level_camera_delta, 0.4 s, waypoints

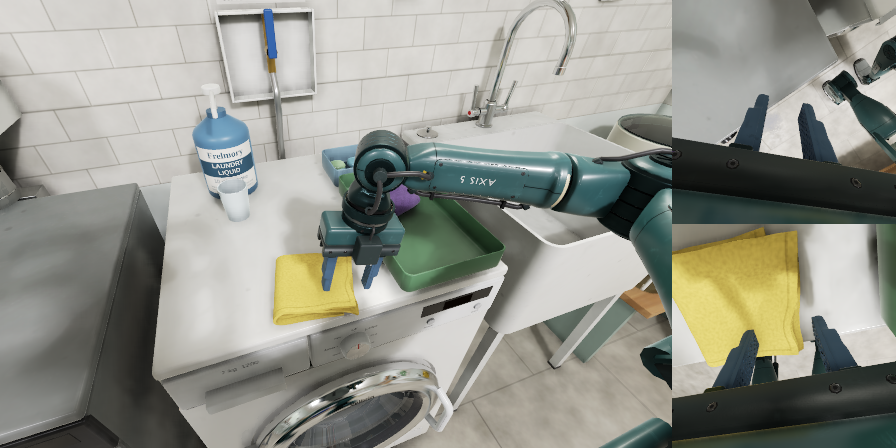R 18 388 335, -17 98 -5, 96 18 21, 56. L -430 283 147, 8 99 15, 88 0 -48, 32. Base. Head -20 39. Camera 1276, 0 63 78, 100 0 0

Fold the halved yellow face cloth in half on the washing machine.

R488511499500510500500 L500500500 B500500500
